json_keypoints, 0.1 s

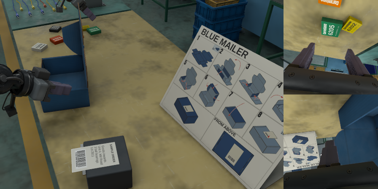R 680 -130 995, 58 60 -56, -72 70 0, 0. L 622 566 945, 50 31 -81, -53 85 0, 77. Base. Camera 917 -800 1489, -2 80 -60, 100 3 0
{"right": {"points": [610.6, -201.2, 1062.4, 687.1, -136.8, 995.4, 672.8, -122.8, 995.5]}, "left": {"points": [562.0, 528.7, 1042.2, 596.3, 607.1, 945.1, 647.6, 525.1, 945.2]}, "base": [0.0, 0.0, 0.000]}

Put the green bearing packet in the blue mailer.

{"right": {"points": [615.2, -199.0, 1063.2, 691.2, -133.7, 996.4, 676.7, -119.9, 996.5]}, "left": {"points": [562.2, 528.1, 1042.0, 596.6, 606.4, 944.9, 647.9, 524.3, 945.1]}, "base": [-0.8, 2.8, -0.012]}
